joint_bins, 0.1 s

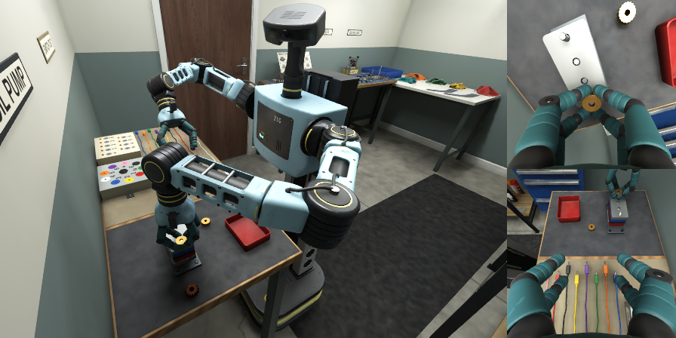R joints 128 67 -117 121 135 -59 42, 412 -116 175, -1 66 -75, 100 1 0, 71, tips 19 -44 130, 19 43 131, -19 43 131, -19 -44 131. L joints 92 43 -85 96 -89 96 -147, 507 176 82, 0 0 -100, -94 35 0, 1, tips 19 10 130, 19 -8 130, -19 -9 130, -19 8 130. Torso joints 640. Base. Camera 570 584 546, -45 -71 -54, -86 51 5

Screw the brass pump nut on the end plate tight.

128 128 128 128 128 128 128 161 128 128 128 128 128 128 128 128 128 128 128 128 128 128 128 128 128 128 173 34 128 129 128 128 127 128 128 128 128 128 129 128 128 128 128 128
